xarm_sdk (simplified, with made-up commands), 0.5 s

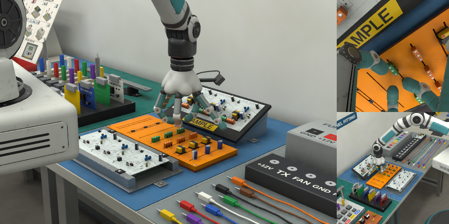R 612 329 27, 0 0 -100, -98 -19 0, 29, tips 0 -23 132, 113 -37 129, 13 18 132, -13 18 132, -113 -37 129. Base. Camera -56 -691 488, 50 80 -33, 85 -52 1
arm.set_servo_cartesian([612.2, 329.1, 26.7, -180.0, 0.0, -79.0])
arm.set_gripper_position(158)
arm.move_thumb(0.0, -23.0, 132.4)
arm.move_index(113.0, -36.8, 129.0)
arm.move_middle(13.1, 18.2, 132.3)
arm.move_ring(-13.4, 18.2, 132.3)
arm.move_little(-113.0, -36.7, 128.8)
base.move(0.0, 0.0, 0.0)

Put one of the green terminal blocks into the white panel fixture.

arm.set_servo_cartesian([612.1, 328.7, 10.6, -179.9, 0.1, -79.0])
arm.set_gripper_position(124)
arm.move_thumb(0.0, -20.7, 132.3)
arm.move_index(112.0, -36.8, 129.0)
arm.move_middle(12.6, 16.7, 132.3)
arm.move_ring(-12.9, 16.7, 132.3)
arm.move_little(-112.9, -36.7, 130.0)
